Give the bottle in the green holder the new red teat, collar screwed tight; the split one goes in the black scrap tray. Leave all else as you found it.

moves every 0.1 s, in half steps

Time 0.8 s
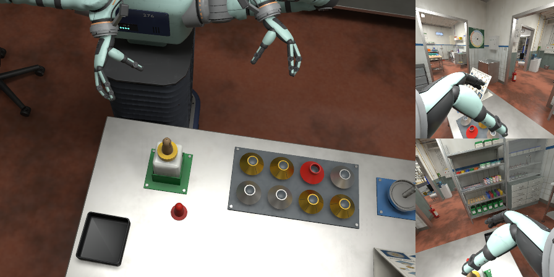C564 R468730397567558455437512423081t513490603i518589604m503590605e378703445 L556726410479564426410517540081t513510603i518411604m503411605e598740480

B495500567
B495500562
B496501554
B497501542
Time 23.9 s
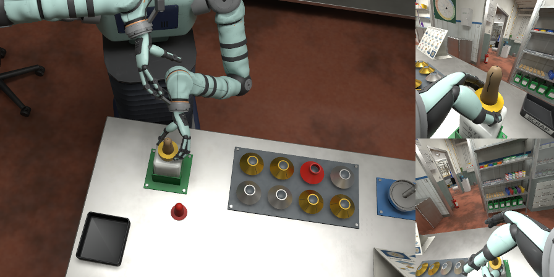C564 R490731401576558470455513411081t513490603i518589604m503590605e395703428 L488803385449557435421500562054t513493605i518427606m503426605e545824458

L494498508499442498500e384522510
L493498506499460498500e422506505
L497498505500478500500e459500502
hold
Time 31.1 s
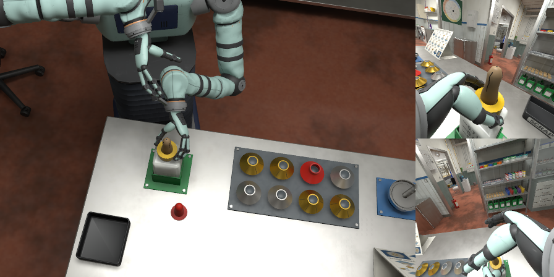C564 R490731401576558470455513411081t513490603i518589604m503590605e395703428 L488804385449557436421500562061t513498605i518424606m503424605e545825458

L507496496502598499500t499503500e676408487
L507494496500598500500
L505494496501596502500
L502494493501592502500e564396468
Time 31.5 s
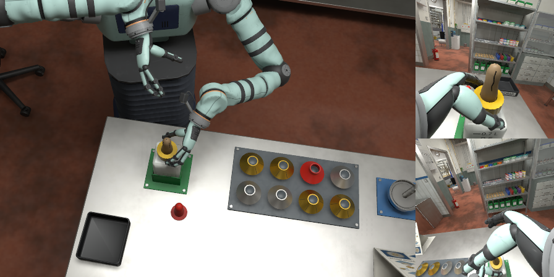C564 R491731401576558470455513411081t513490603i518589604m503590605e395703428 L488804386419559494492499600070t513502605i518420606m503419605e576803456

L504492486501584502500i500499500e508442458
L502490485501582502500e462484449
L495492491501588502500e431490431
L491492497501594502500
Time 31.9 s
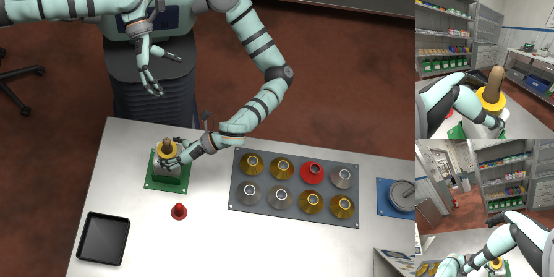C564 R491731401576558470455513411081t513490603i518589604m503590605e395703428 L489804385429558539547499588070t513502605i518420606m503419605e571795444

L489492499499586504500
L492494500499566502500
L496494501499540498500
L499496502499518498500e466488483
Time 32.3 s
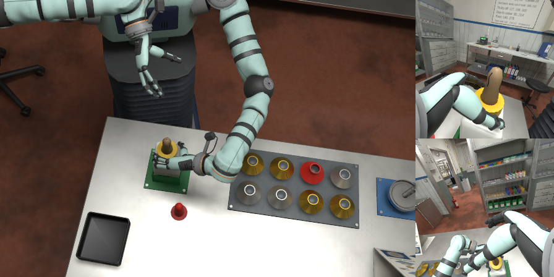C564 R490731401576558470455513411081t513490603i518589604m503590605e395703428 L488803385462557573589500547070t513502605i518419606m503419605e554786430

hold
hold
hold
Lt500495500i500503500m500505500
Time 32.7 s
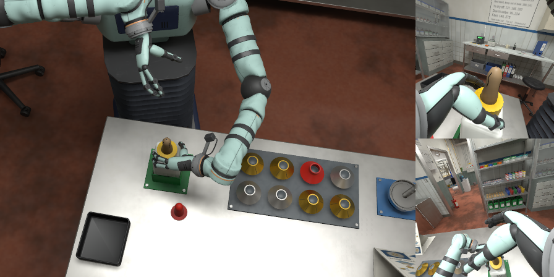C564 R490731401576558470455513411081t513490603i518589604m503590605e395703428 L488803385463557573590500545070t513502605i518419606m503419605e553787429

hold
Li500503500m500505500
Lt500496500i500503500m500505500
L501496504t500496500m500505500
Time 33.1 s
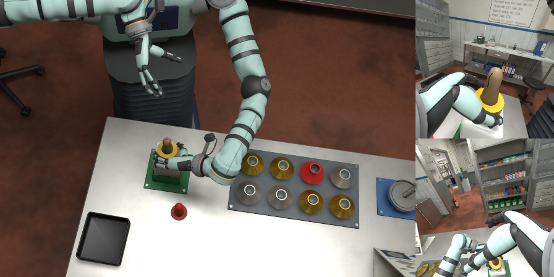C564 R490731401576558470455513411081t513490603i518589604m503590605e395703428 L488803385463557573589500545059t513496605i518424606m504426605e553787429

Lt500496500i500503500m500499500
Lt500501500i500503500
Li500503500
Lt500499500i500498500m500501500
Lt500493500i500502500m500502500
Lt501488500i499505500m500504500
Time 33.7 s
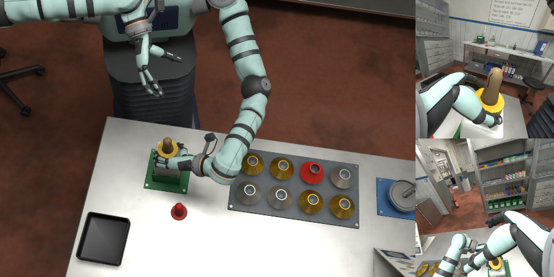C564 R490731401576558470455513411081t513490603i518589604m503590605e395703428 L488803385463557573589500545059t513496605i518425606m504425605e553787429

Lt501486500i499508500m500505500
L499498502500492500500t501487499
L501498504500476500500i500509500m500506499
L504498505500458500500t500487499
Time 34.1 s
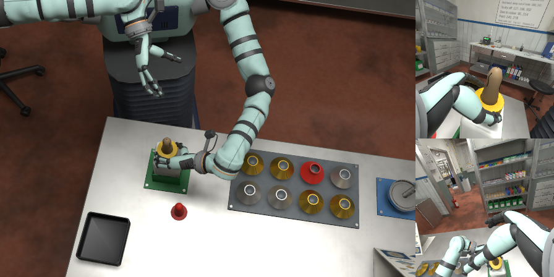C564 R490731401576558470455513411081t513490603i518589604m503590605e395703428 L488803385454557568583500556055t513493605i518427606m504426605e556789432

L506498507500440500500
L507498508500428500500
L507498508500426500500
L505498509500426500500e556518561
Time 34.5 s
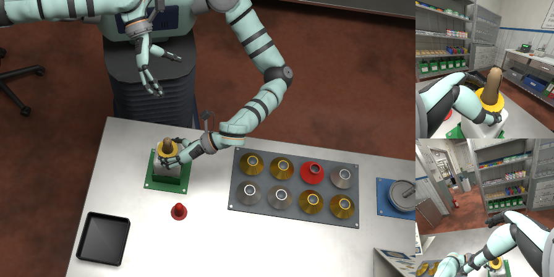C564 R490731401576558470455513411081t513490603i518589604m503590605e395703428 L488803385429558540549500587055t513493605i518427606m504426605e573796446

L503500510500426500500e541514552
L499500511500428500500e521524542
L497500511500428500500e489550533
L497500509500428500500e459570523
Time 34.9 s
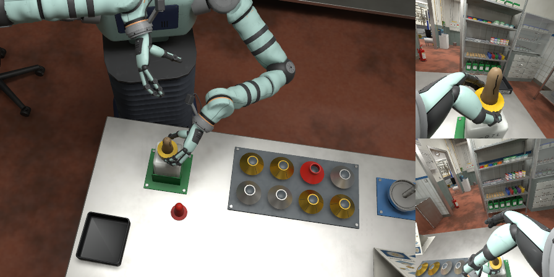C564 R490731401576558470455513411081t513490603i518589604m503590605e395703428 L488803386419558491489500599055t513493605i518426606m504426605e577802456

L497498509500426500500
L496498507500424500500
L496498507500424500500
L493498506500424500500
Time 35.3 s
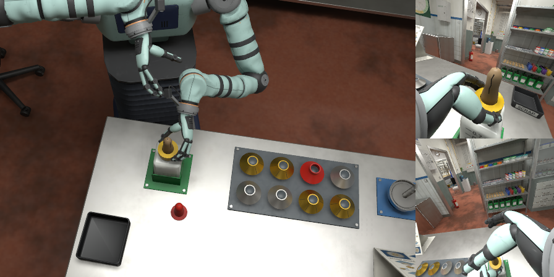C564 R490731401576558470455513411081t513490603i518589604m503590605e395703428 L488803386433557453443500582055t513493605i518427606m504426605e558818457

L493498506500424500500
L493498506499432498500
L493498506499448498500
L495498506501468498500
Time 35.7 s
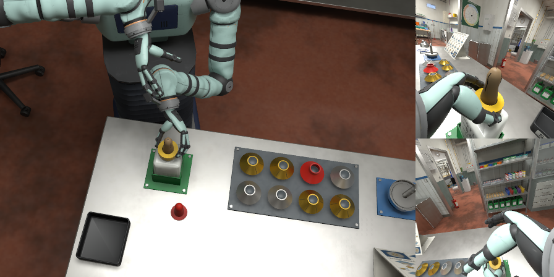C564 R490731401576558470455513411081t513490603i518589604m503590605e395703428 L488803386464557426410500543055t513493605i518427606m503426605e530827460

L497498505501486498500
hold
hold
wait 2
L502498501
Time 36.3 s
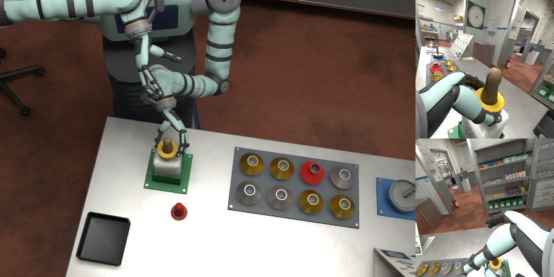C564 R490731401576558470455513411081t513490603i518589604m503590605e395703428 L488803386467558425408500540055t513493605i518427606m503426605e526827460

Le508498493
L502500501
hold
hold
Lt499490499i500506500m500504500
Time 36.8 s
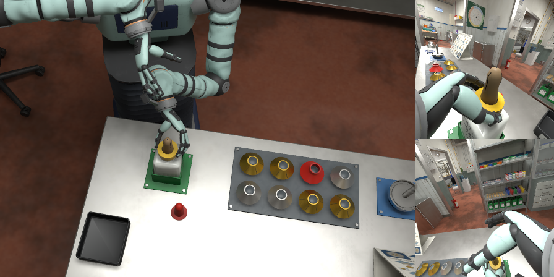C564 R490731401576558470455513411081t513490603i518589604m503590605e395703428 L488803386467557425408500540055t513493605i518427606m504426605e527827459

L502498501500502500500t500497500i500502500m500501500
Lt500501500i500499500m500499500
L502498501500506500500t500501500i500498500m500498500
L502498499500522500500t500501500i500498500m500498500
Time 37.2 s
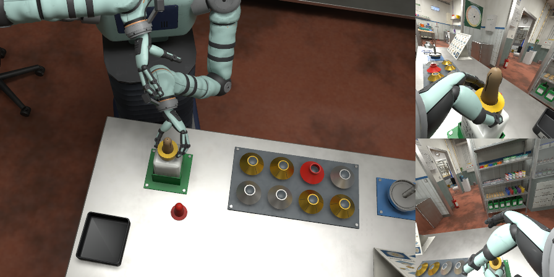C564 R490731401576558470455513411081t513490603i518589604m503590605e395703428 L488803386464558427411500545058t514496605i518425606m504425605e528827459

L506498498500544500500t500502500i500497500m500497500e592484487
L507498496500570500500t500506500i500495500m500495500
L507498496500590500500t499506500
L508496498500598500500i499498500e675406491
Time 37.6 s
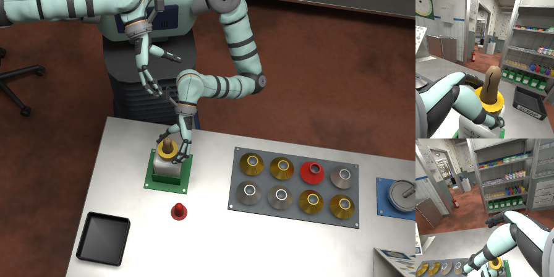C564 R490731401576558470455513411081t513490603i518589604m503590605e395703428 L488804385435558451440501580068t513500605i518421606m504420605e556819457

L505494496502598501500i499499500
L505494494502594501500
L504492493501588502500
L503492489501582502500e512436463
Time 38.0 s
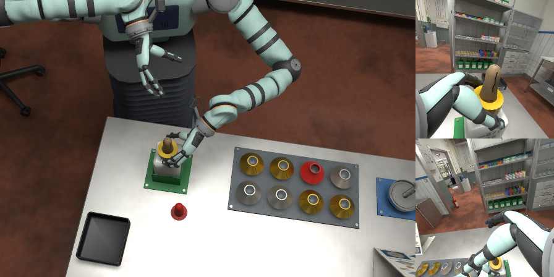C564 R491731401576558470455513411081t513490603i518589604m503590605e395703428 L488804386419559507508499600070t513502605i518420606m504420605e580796453

L502492487501578502500e463490455
L496492493501582502500e434502440
L491494497501592502500
L489492497499590504500
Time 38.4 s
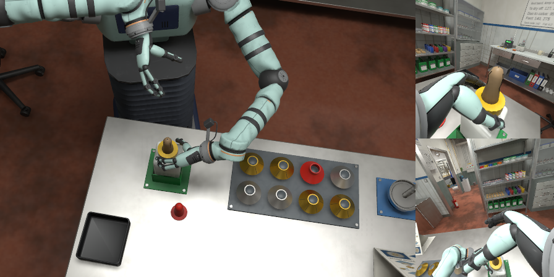C564 R491731401575558470455513412081t513490603i518589604m503590605e395703428 L488803385444557560573499569070t513502605i518420606m504420605e568792440

L491492498499570502500
L496494501498546501500
L499496504499522498500
L501498504499506498500
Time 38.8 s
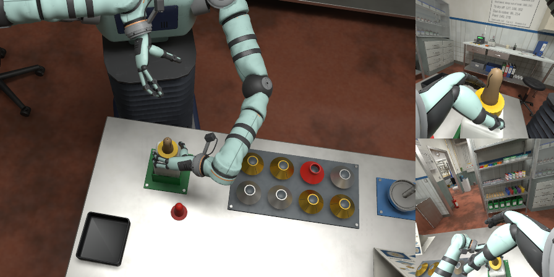C564 R490731401576558470455513411081t513490603i518589604m503590605e395703428 L488803385463557573589500545070t513502605i518420606m504420605e554785429

hold
hold
Lt500496500i500503499m500505500
Lt500495500
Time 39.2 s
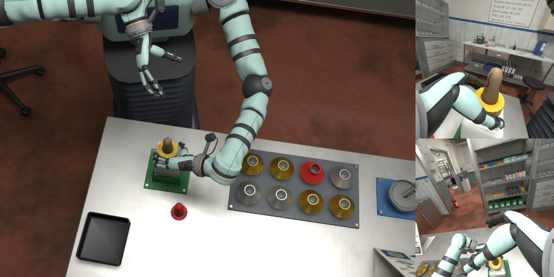C564 R490731401576558470455513411081t513490603i518589604m503590605e395703428 L488803385463558573590500545066t513500605i517422605m504422605e554785429

Li500504500m500505500
L499496504t500496500i500506500m500505500
Lt500496500i500506500m500505500
Lt500496500i500505500m499500500
